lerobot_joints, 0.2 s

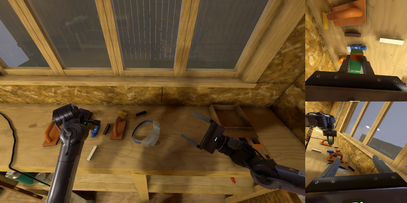R joints 70 85 -121 123 37 28 30, 438 -156 1227, 55 83 10, 67 -51 54, 95. L joints 5 12 2 118 33 -100 -135, 505 331 1127, 41 12 -91, -89 25 -37, 32. Torso joints 930. Base. Head 0 43. Camera 137 -1 1646, 73 0 -68, 0 -100 0
{"right_j1.pos": 70.2, "right_j2.pos": 84.7, "right_j3.pos": -120.5, "right_j4.pos": 122.7, "right_j5.pos": 36.8, "right_j6.pos": 28.2, "right_j7.pos": 30.1, "right_grip.pos": 86, "left_j1.pos": 4.7, "left_j2.pos": 12.0, "left_j3.pos": 1.9, "left_j4.pos": 117.7, "left_j5.pos": 32.6, "left_j6.pos": -99.9, "left_j7.pos": -134.7, "left_grip.pos": 29, "t1.pos": 929.9, "forward.pos": 0.0, "left.pos": 0.0, "turn_left.pos": 0.0, "pan.pos": -0.1, "tilt.pos": 43.0}

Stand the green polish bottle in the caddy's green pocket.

{"right_j1.pos": 72.4, "right_j2.pos": 87.4, "right_j3.pos": -118.6, "right_j4.pos": 124.6, "right_j5.pos": 28.9, "right_j6.pos": 26.1, "right_j7.pos": 34.4, "right_grip.pos": 86, "left_j1.pos": 5.3, "left_j2.pos": 12.0, "left_j3.pos": -1.4, "left_j4.pos": 118.3, "left_j5.pos": 29.5, "left_j6.pos": -97.8, "left_j7.pos": -137.2, "left_grip.pos": 26, "t1.pos": 930.0, "forward.pos": -0.1, "left.pos": -0.1, "turn_left.pos": 0.0, "pan.pos": -0.1, "tilt.pos": 43.0}
